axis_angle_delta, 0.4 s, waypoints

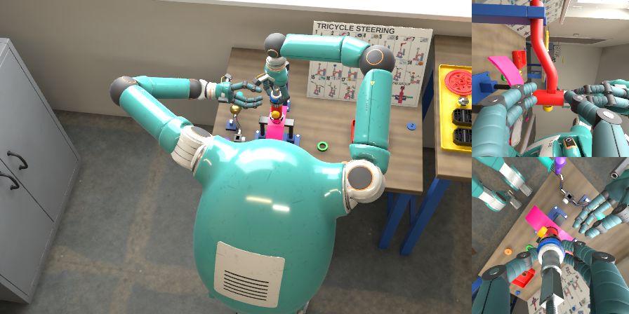R 433 91 289, 0 0 -100, 64 77 0, 33, tips 0 -26 145, 12 23 146, -12 25 147. L 468 167 218, 13 -99 -2, -1 -2 100, 42, tips 0 30 146, 12 -29 147, -12 -29 147. Base. Camera -630 -194 1704, 48 21 -85, 29 -95 -7

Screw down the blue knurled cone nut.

right position: 0.3 -0.2 0.1; rotation: 0.00 0.00 -1.00 34.6; gripper: 1.8; thumb: 0.0 2.0 -0.7; index: 0.0 -1.6 -0.5; middle: 0.0 -1.7 -0.5
left position: -0.1 0.0 0.0; rotation: -0.90 0.16 0.40 0.9; gripper: 4.2; thumb: 0.0 0.0 0.0; index: 0.0 0.1 0.0; middle: 0.0 -0.1 0.0
base: -0.1 0.0 0.0
